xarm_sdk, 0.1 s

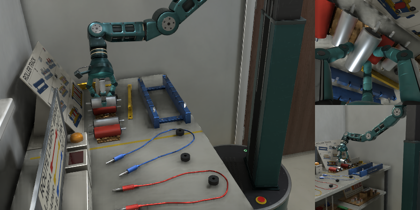R 576 247 95, 4 2 -100, 28 -96 -1, 38, tips 0 -39 153, 18 11 148, -18 11 148. Base. Camera 277 1278 603, 8 -88 -46, -100 -7 -5
arm.set_servo_cartesian([576.2, 247.4, 95.2, -179.5, -2.3, 16.2])
arm.set_gripper_position(218)
arm.move_thumb(0.0, -39.5, 152.6)
arm.move_index(18.4, 10.6, 148.4)
arm.move_middle(-18.3, 10.5, 148.4)
base.move(0.0, 0.0, 0.0)

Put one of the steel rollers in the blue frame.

arm.set_servo_cartesian([563.9, 244.2, 109.1, -178.0, -8.8, 16.0])
arm.set_gripper_position(133)
arm.move_thumb(0.0, -18.9, 146.6)
arm.move_index(10.8, 6.1, 144.5)
arm.move_middle(-10.8, 6.0, 144.4)
